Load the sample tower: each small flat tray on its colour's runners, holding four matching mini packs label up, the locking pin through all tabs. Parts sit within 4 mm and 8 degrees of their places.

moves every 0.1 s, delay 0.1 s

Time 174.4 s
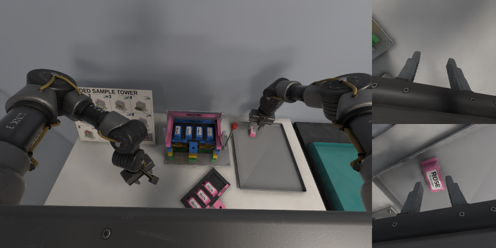C556 R592684365500600500597500476043e601574319 L453669293500600500427500432051e406576323 E501556

R500510499500494500500
R500513498500495500500e495514498
R500513500e495515496
R500509499
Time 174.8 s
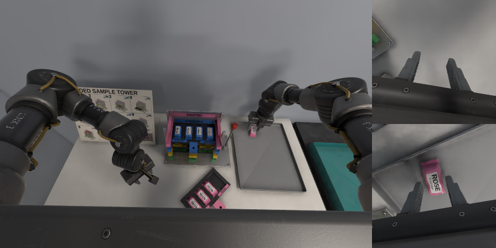C556 R592689365500600500598500482043e599578318 L454669293500600500427500432051e406576323 E501556

R500503500500499500483
R500500500
hold
hold
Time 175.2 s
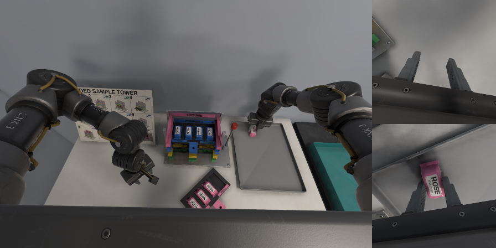C556 R592690365500600500598500483032e598580318 L453669293500600500427500432051e406576323 E501556

R500498500
R500490500500501500494
R500481499
R500478493500505500500
R498480483500510500500
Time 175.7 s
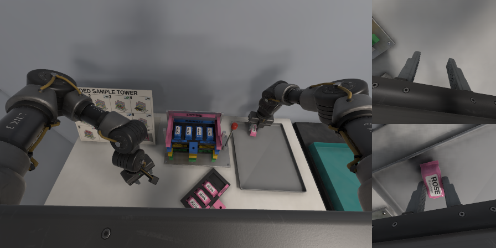C556 R592687365500600500598500482031e601577318 L453669293500600500427500432051e406576323 E501556

R496485464500521500500
R494488448500531500500
R490491439500538501500
R485492439500540501500
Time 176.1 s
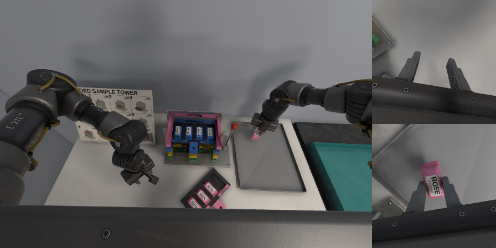C556 R591680352501600500590499456031e616572311 L454669293500600500427500432051e407576323 E501556

R479494442500541500500e522506479
R473496445499542500500e512507487
R465497450499542500500e501512495
R460499455499541500500e491515503
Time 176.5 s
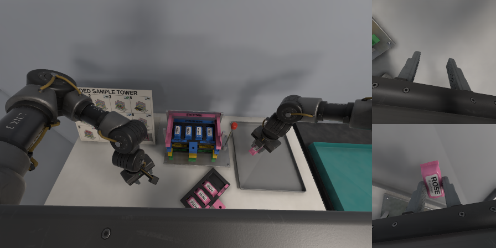C556 R583677328500600501550501413031e626573302 L453669293500600500427500432051e406576324 E501556

R453501459499542500500e479519512
R448503463499542500500e468523518
R443505467499541500500e457526522
R440506470500541501500e447521526
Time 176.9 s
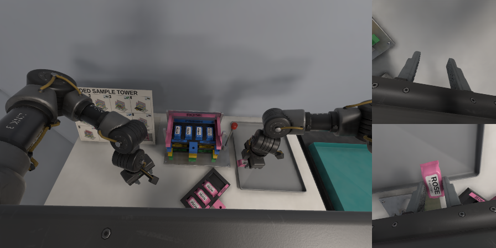C556 R565677311501600500493500400031e619581305 L453669293500600500427500432051e406576324 E501556

R441510472500541500500e440518527
R446514474499539500500e438514524
R460515481499530500500e453513513
R475514488500520501500e472513503
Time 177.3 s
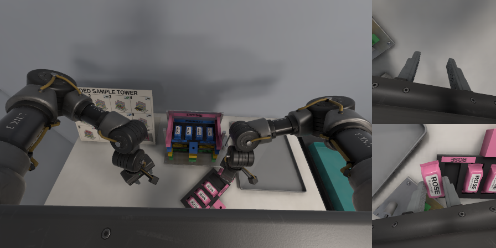C556 R541681299500600500440500420031e595589315 L454669293500600500427500432051e407576323 E501556

R488509494500510501500
hold
R501500500500501500500
hold
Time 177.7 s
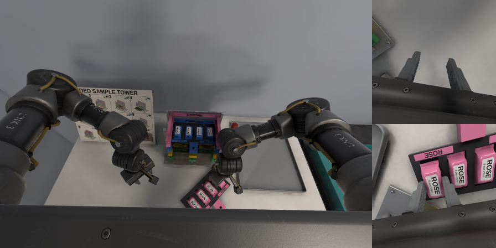C556 R534685295500600499427499432031e587593316 L453669293500600500427500432051e406576323 E501556

hold
R499505500500499500500
R500511500
R500513500
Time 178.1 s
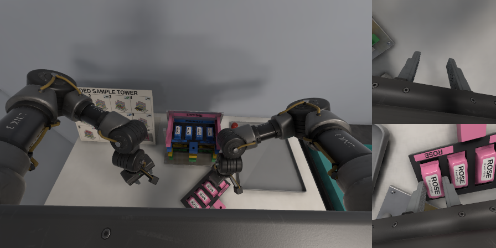C556 R534686295500600499427499432031e588593316 L454669293500600500427500432051e407576323 E501556

R500510501
R500506500
R500502500501500500515
R500500500501500500509
